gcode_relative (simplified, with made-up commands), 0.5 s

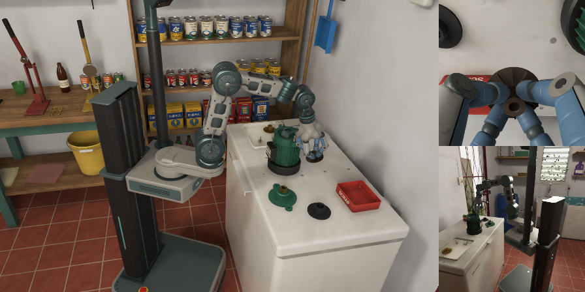R 611 159 177, 28 12 -95, 25 95 19, 17, tips 0 -16 156, 19 0 157, 0 20 157, -16 0 157. Base. Camera 589 -1018 927, -25 80 -54, 95 31 1

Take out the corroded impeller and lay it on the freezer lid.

G91 G1 X29.4 Y-27.7 Z-95.7 A-5.7 B14.7 C-1.0 S2.6
M100 (thumb) 0.0 -1.4 0.5
M100 (index) -0.4 1.0 -0.1
M100 (middle) 1.0 -0.7 -0.6
M100 (ring) -0.4 1.0 0.6
